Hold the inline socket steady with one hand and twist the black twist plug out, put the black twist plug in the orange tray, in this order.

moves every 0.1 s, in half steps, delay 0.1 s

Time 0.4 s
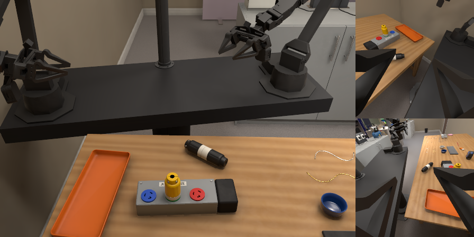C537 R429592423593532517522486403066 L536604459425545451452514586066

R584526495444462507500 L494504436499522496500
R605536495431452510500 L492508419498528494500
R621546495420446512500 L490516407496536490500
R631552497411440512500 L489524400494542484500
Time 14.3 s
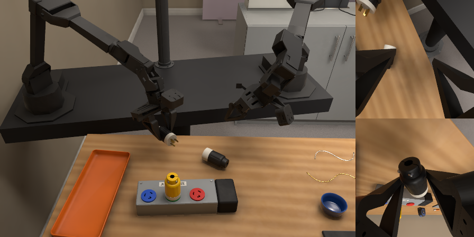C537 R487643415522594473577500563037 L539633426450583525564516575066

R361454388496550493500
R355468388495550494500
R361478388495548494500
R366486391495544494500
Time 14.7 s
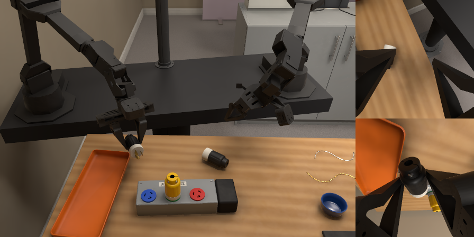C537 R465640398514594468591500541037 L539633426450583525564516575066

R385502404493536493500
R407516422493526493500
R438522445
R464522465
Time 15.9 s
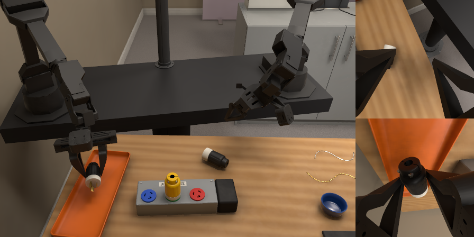C537 R443649381509593464598499520037 L539633426450583525564516575066

R513540499497498503500
R511536501
R510526499
R506516498
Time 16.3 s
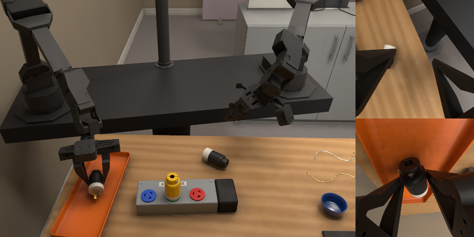C537 R444657382507593464598501521037 L539633426450583525564516575066

R506506498
R504502499497500497510
R503498500499500499500
R503496500499500499519
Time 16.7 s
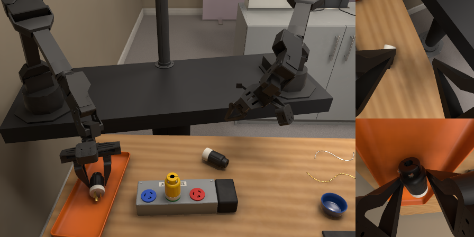C537 R444658381507593463598501521047 L539633426450583525564516575066

R503486497
R504482496
R503470497
R503454497
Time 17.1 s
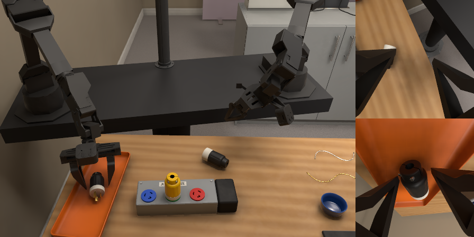C537 R444659382507593464598501521058 L539633426450583525564516575066

R500422500
R494390505493498495504
R480376526
R466378549495500494504
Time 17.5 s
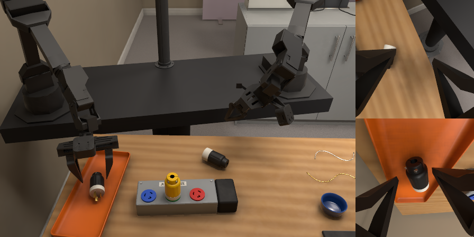C537 R442652383506593465598502521062 L539633426450583525564516575066

R450396571496500496500
R447412579
R455430570
R464446553
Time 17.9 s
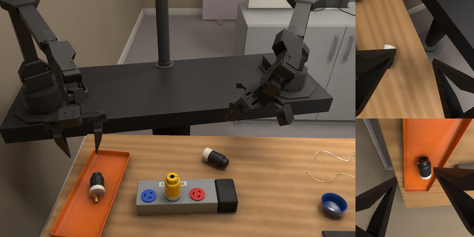C537 R435638394506593464598501520065 L539633426450583525564516575066

R478462533
hold
hold
hold
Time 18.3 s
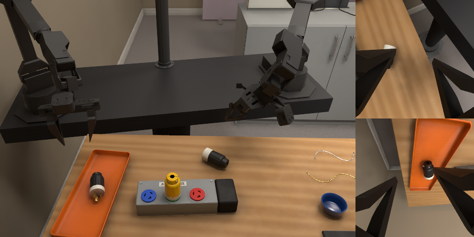C537 R431635399506593464598501520065 L539633426450583525564516575066

hold
hold
hold
hold
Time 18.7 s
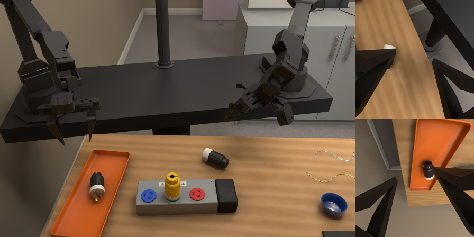C537 R431635399506593464598501520065 L539633426450583525564516575066

hold
hold
hold
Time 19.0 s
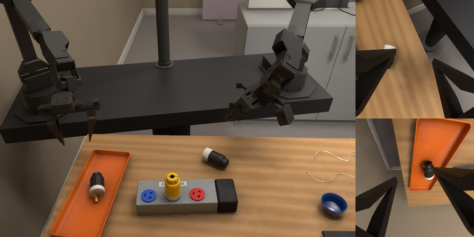C537 R431635399506593464598501520065 L539633426450583525564516575066

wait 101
R506482498
hold
hold
hold
hold
hold
hold
hold
hold
hold
hold
hold
hold
hold
hold
hold
hold
hold
hold
hold
hold
hold
hold
hold
hold
hold
hold
hold
hold
hold
hold
hold
hold
hold
hold
hold
hold
hold
hold
hold
hold
hold
hold
hold
hold
hold
hold
hold
hold
hold
hold
hold
done
